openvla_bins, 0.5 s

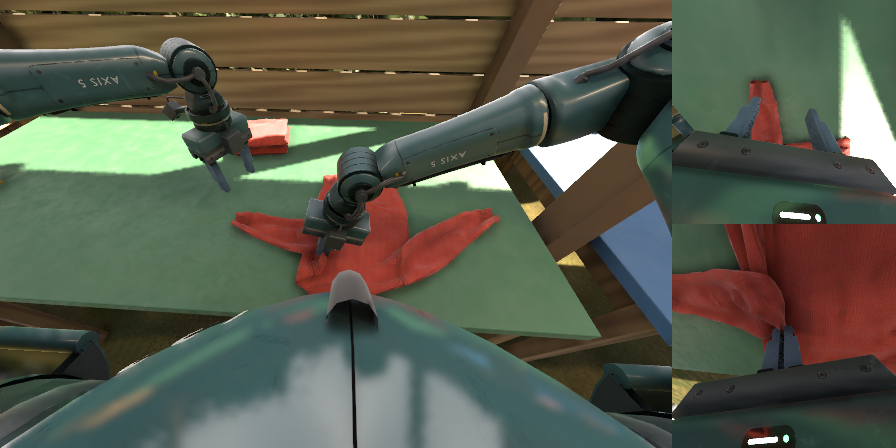R -27 53 473, -28 58 76, 96 22 19, 4. L -220 -107 500, 0 62 78, 51 -67 53, 64. Base. Head 3 52. Camera 434, 0 -62 -78

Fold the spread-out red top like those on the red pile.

128 128 128 128 128 128 4 117 153 130 128 111 108 148 128 128 128 128 128
